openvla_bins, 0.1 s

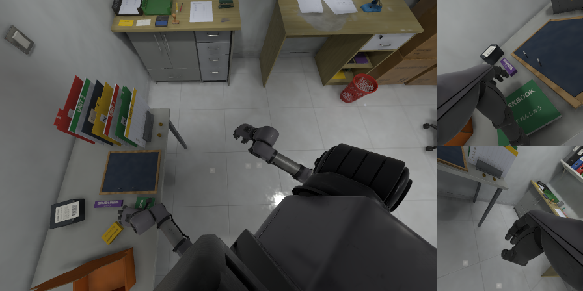R 120 -35 815, 0 32 95, -73 -65 22, 20, tips 15 29 124, 22 65 125, 5 64 125, -12 65 122, -32 66 110. L -425 346 775, -7 31 95, 99 11 4, 96, tips 15 24 117, 27 -117 117, 5 -118 118, -17 -118 114, -42 -113 95. Base. Camera 901, 0 -32 -95

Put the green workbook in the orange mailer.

128 128 128 128 128 128 53 128 128 128 128 128 128 128 128 128 128 128 128 128 128 128 127 131 139 128 128 128 255 128 128 128 128 128 128 128 128 128 128 128 128 128 128 128 128 128 128
